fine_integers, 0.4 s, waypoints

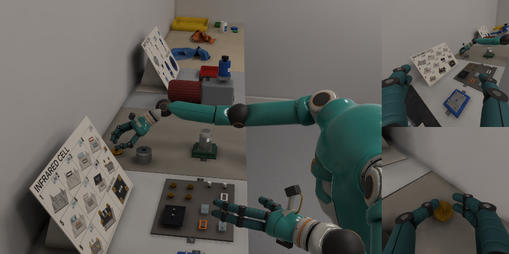R 843 -376 47, 79 26 -56, 47 -83 29, 25, tips 0 -20 146, 12 21 146, -12 22 147. L 460 369 313, 65 -75 -16, -75 -59 -29, 126, tips 0 75 145, 12 -74 147, -12 -74 147. Base. Camera 604 1105 869, -3 -89 -45, -100 2 3
84273,-37554,4656,26018,9053,14667,2476,0,-2028,14584,1152,2144,14648,-1151,2172,14677,46041,36897,31343,18036,-11771,17598,12610,0,7515,14544,1152,-7410,14652,-1151,-7410,14652,0,0,0

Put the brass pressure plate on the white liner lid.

84226,-37553,3353,26020,9012,14785,851,0,-1076,14584,1152,1363,14649,-1152,1390,14678,46033,36887,31346,18036,-11772,17596,12610,0,7516,14543,1151,-7410,14652,-1152,-7410,14652,-8,-22,-1
